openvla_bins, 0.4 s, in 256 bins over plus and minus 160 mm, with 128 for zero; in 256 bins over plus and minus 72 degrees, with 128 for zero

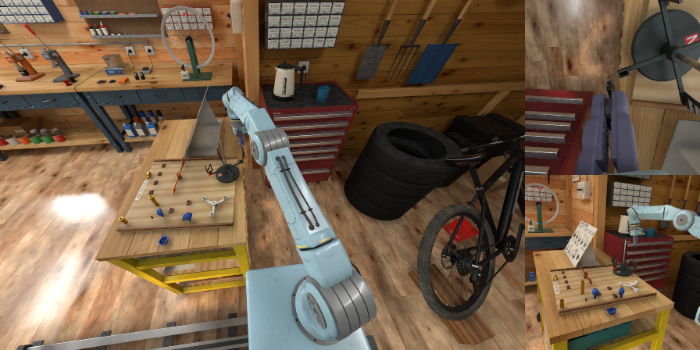R -99 -151 831, 7 81 59, -94 26 -24, 4. Base. Camera 708, 0 -67 -74

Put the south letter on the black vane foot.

125 137 136 128 96 92 0 128 128 128
